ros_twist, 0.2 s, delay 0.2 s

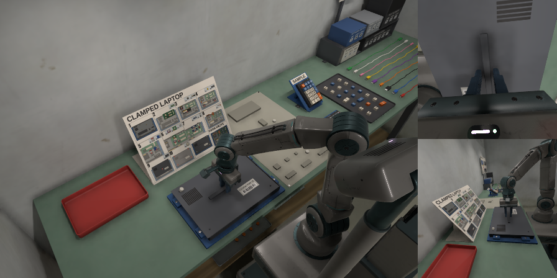R 361 213 57, 0 0 -100, 100 5 0, 23. Base. Camera -131 597 986, 58 -37 -73, -56 -83 -2

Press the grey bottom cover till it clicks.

twist: {linear: {x: 0.000, y: 0.000, z: 0.000}, angular: {x: 0.00, y: 0.00, z: 0.00}}
gripper: {position: 0.000}
cmd_vel: {linear: {x: 0.000, y: 0.000}, angular: {z: 0.00}}
